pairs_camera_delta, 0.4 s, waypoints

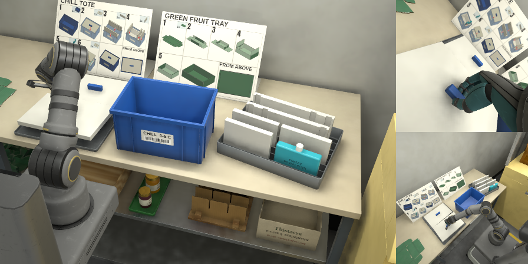R -467 -80 1585, -7 87 48, 26 -45 85, 11, tips 14 29 104, 19 53 104, 4 52 103. Base. Camera 1885, 2 -77 -63

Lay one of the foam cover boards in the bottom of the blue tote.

position x=+12 y=-118 z=-100 rotation rx=-0.4 ry=-0.2 rz=+0.4 grip=-11 thumb thumb_x=+1 thumb_y=+18 thumb_z=-7 index index_x=-1 index_y=-9 index_z=-3 middle middle_x=+0 middle_y=-9 middle_z=-4
